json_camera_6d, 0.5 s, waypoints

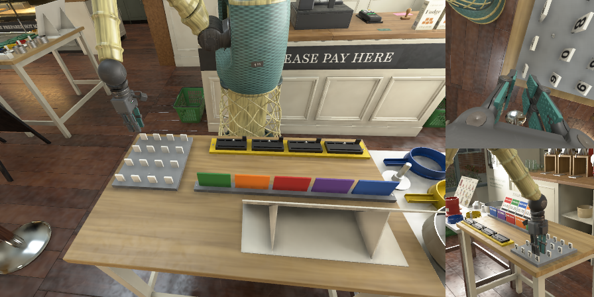R -365 -96 883, 5 71 70, -10 70 -71, 23. Base. Camera 1408, -6 -72 -69
{"arm": {"position": [-0.365, -0.096, 0.883], "rotation": [0.993, 0.032, -0.111, -0.102, 0.699, -0.707], "gripper": 0.023}, "base": [0.000, 0.000, 0.000]}

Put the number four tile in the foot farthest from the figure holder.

{"arm": {"position": [-0.358, -0.063, 0.906], "rotation": [0.993, 0.031, -0.113, -0.103, 0.697, -0.709], "gripper": 0.023}, "base": [0.000, 0.000, 0.000]}
